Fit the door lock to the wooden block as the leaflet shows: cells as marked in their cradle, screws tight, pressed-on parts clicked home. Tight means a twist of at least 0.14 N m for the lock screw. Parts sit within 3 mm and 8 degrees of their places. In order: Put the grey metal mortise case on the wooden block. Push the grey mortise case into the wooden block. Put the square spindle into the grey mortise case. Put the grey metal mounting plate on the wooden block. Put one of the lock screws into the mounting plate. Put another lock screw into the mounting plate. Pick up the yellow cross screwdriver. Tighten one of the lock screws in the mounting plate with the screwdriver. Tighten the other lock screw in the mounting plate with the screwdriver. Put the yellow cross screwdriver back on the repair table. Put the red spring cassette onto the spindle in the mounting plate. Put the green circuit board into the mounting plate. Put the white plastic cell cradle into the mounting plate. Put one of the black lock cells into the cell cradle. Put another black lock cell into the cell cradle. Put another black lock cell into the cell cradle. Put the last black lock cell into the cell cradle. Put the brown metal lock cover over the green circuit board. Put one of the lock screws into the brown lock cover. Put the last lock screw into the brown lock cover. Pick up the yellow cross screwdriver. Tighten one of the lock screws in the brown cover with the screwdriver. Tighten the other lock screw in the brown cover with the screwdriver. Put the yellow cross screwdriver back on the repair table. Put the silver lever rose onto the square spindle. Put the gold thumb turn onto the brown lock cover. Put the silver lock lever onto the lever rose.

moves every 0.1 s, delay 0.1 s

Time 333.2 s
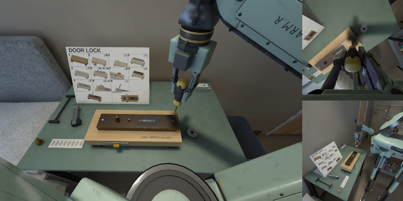C548 R523561317501600500593500464031e587537265 E522548

R501500501500443500500e500500500
R501500501500443500500e500502501
R500500500500442500500e500500500
R499500501500442500500e500500502
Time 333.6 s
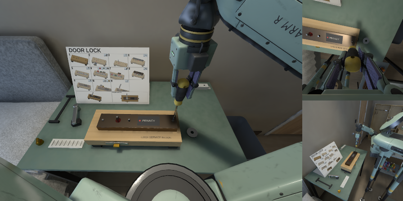C548 R523561318500600500593500537031e587538265 E522548

R499500501500443500500e499499501
R499500501500443500500e500501502
R499499500500443500500e500500501
R499499500500444500500e500500501
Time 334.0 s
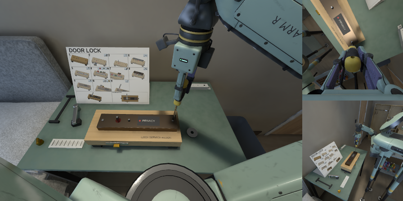C548 R523561318500600500533500594031e587538266 E522548

R499500500500443499500e499499501
R499500500500442500500e500501501
R499500500500443500500e500499499
R500500499500444500500e500501501
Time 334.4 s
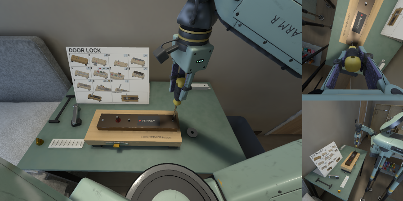C548 R522561318500600500441500581031e587538267 E522548

R500500499500442500500e500500500
R499500499500444500500e500501501
R499499499500444499500e500499500
R500500499500448499500e499495495
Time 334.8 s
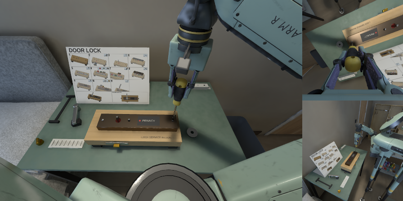C548 R522561317500600500400500509031e587538267 E522548

R500503500500467500500e500496493
R500506500500492500500
R500504500500522500500
R500502501500545500500e494479477
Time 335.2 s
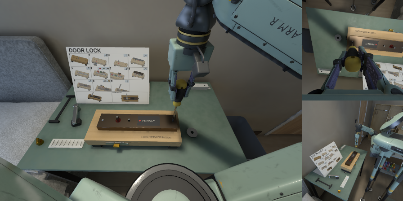C548 R522562317500600500400500503031e586535263 E522548

R500503501500556500500e492479477
R500503501500559500500e494486484
R501503501500558501500e499497494
R501503501500558501500e501500497
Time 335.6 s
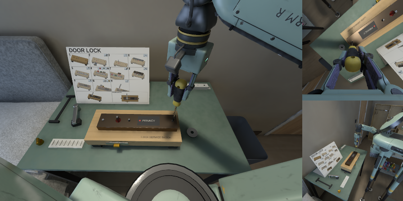C548 R523562318500600500435500576031e583528257 E522548

R501503501501559501500e501502499
R501502501501559500500e501501498
R501502501500558500500e501502501
R501503501501559500500e501501498
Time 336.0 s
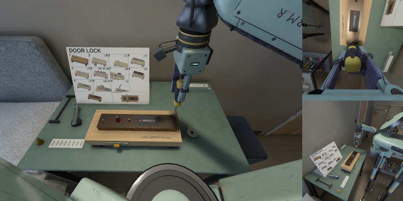C548 R523562318500600500527500596031e583528257 E522548

R501502500501558500500e501502498
R501502500501557500500e503505501
R501502500501558500500e502502499
R500503500501559500500e501501499
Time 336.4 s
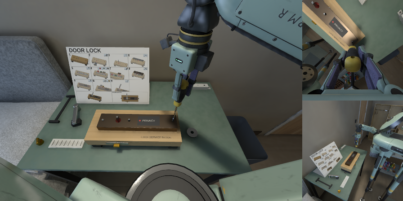C548 R523562318500600500584500554031e584529256 E522548

R500502500501559500500e500500497
R500502500500558500500e501501499
R500502500500558500500e500500498
R500502500501558500500e501501499
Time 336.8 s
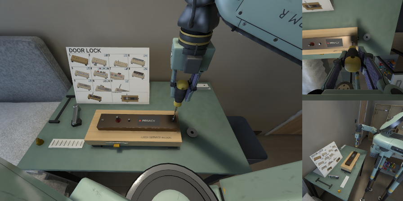C548 R523562317500600500595500470031e583528256 E522548

R500502500501557500500e500500498
R500502500500558500500e500500499
R499502500500559500500e502503501
R499502500500553500500e500500499
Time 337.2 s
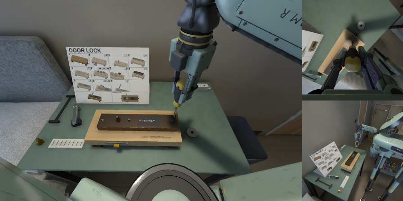C548 R523562317500600500539500408031e584528256 E522548

R500502500500533500500e500499498
R500502500500513500500
hold
hold
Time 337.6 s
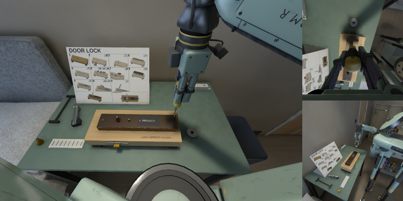C548 R523563317500600500511500401031e583528255 E522548

R500499500
R500496500500497500500
R501495500500477500500
R501497500500455500500
R501500502500445500500e511530531
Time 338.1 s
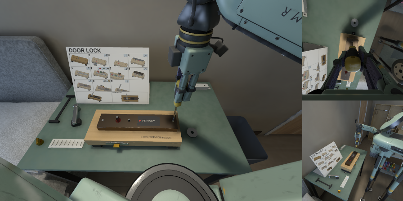C548 R523561317500600500545500411031e586534261 E522548

R501501501500445499500e504515517
R500500500500443499500e500502503
R500500500500443500500e500500500
R500500501500443500500e500499500
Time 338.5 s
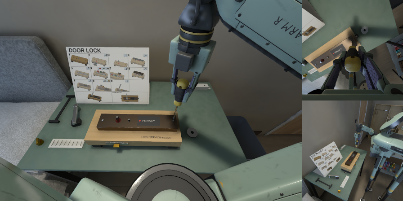C548 R523561317501600500593500464031e587538265 E522548

R500500501500443500500e500500501
R500500501500443500500e499499500
R500500501500444500500e500501501
R499500501500444500500e500500501
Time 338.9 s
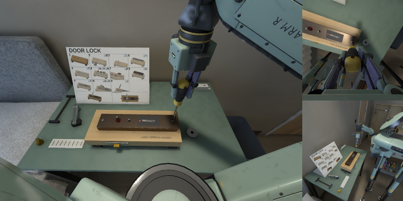C548 R523561318500600500589500547031e587538266 E522548

R499499501500442500500e500501502
R499499500500443500500e499499501
R499500500500444500500e500500501
R499500500500443500500e500499500
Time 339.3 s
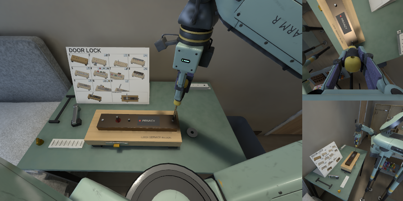C548 R523561318500600500512500599031e587538266 E522548

R499500500500443500500e500501502
R499500500500442499500e500500500
R499500499500444499500e500501501
R500500499500443500500e500500499
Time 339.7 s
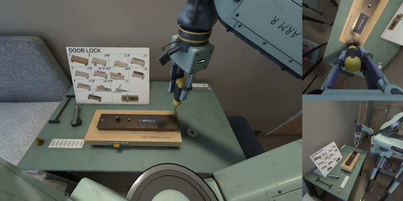C548 R522561318500600500441500580031e587538267 E522548

R500500499500444500500e501501500
R500500499500443500500e500499499
R499500499500446500500e499495495
R500503500500466500500e499496494
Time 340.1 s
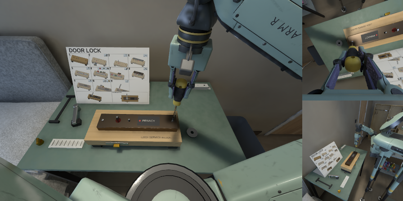C548 R522562317500600500400500510031e587538266 E522548

R500505500500491500500
R500504500500522500500
R500503501500546500500e493479478
R500502501500556500500e492479478
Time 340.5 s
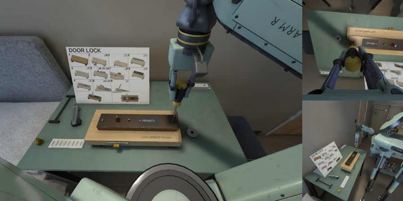C548 R522562317500600500401500512031e585532260 E522548

R500502501500558500500e494485485
R500502501500557500500e499496495
R501502501500558501500e500500497
R501502501500558501500e501502499
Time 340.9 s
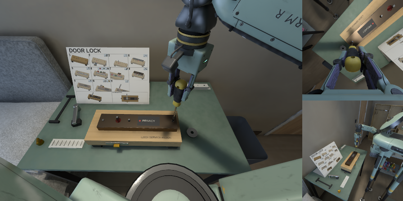C548 R523563318501600500444500583031e583528257 E522548

R501502501501558500500e501501498
R501502500501558500500e502502499
R501502500501559500500e503505501
R501502500501559500500e502503499
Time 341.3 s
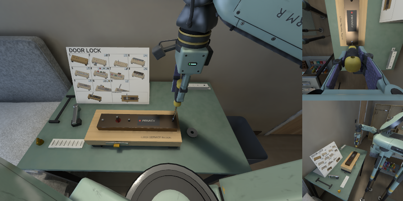C548 R523563318500600500536500593031e584529257 E522548

R501502501500559500500e502502499
R501502500501558500500e501500497
R500502500501558500500e501501498
R500502500501557500500e500500497
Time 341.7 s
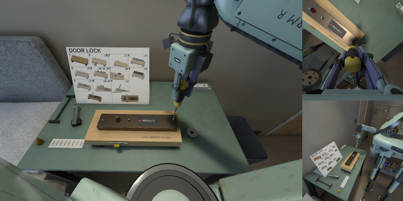C548 R523563317500600500594500533031e584529256 E522548

R500502500501558500500e501501499
R500502500501558500500e501500498
R500502500501558500500e501501499
R500502500500558500500e500500498
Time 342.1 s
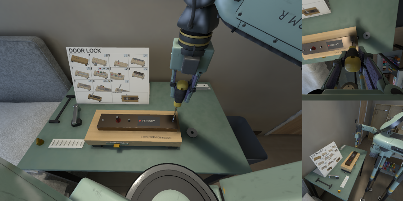C548 R523563317500600500592500461031e584529256 E522548

R500502500500558500500e500501499
R499502500500559500500e501502501
R499502500500555500500e500500499
R500502500500534500500e500499498
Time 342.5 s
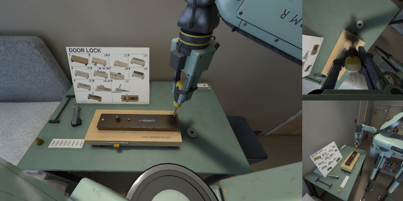C548 R523563317500600500532500405031e583528255 E522548

R500502500500514500500
hold
hold
R500499501
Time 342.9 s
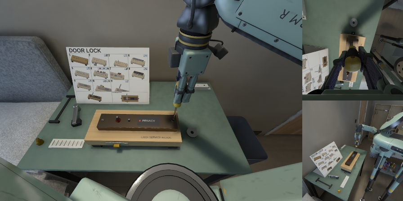C548 R523563317500600500512500401031e583528255 E522548

R500496500500497500500
R501495500500477500500
R501497500501456500500
R501500501500446500500e511530530
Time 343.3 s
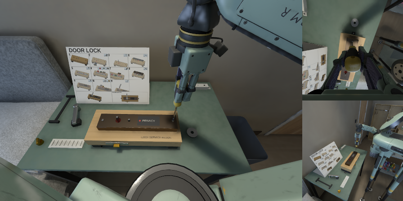C548 R523561317500600500535500406031e586534261 E522548

R501501501500444499500e504515517
R500500501500444499500e500501503
R500500500500443499500e500499500
R500500501500444500500e500500500
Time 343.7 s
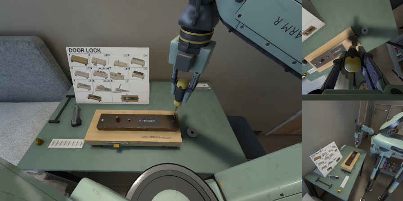C548 R523561317501600501594500465031e587538265 E522548

R500500501500444500500e500501501
R500499501500444500500e500500500
R500500501500443500500e499500502
R499500501500443500500e500499500
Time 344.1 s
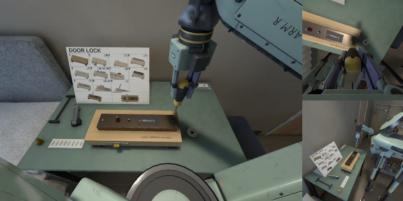C548 R523561318500600501583500555031e587538266 E522548

R499500501500442500500e500500501
R499500500500444499500e499499501
R499500500500443500500e500501502
R499499500500443500500e500500500
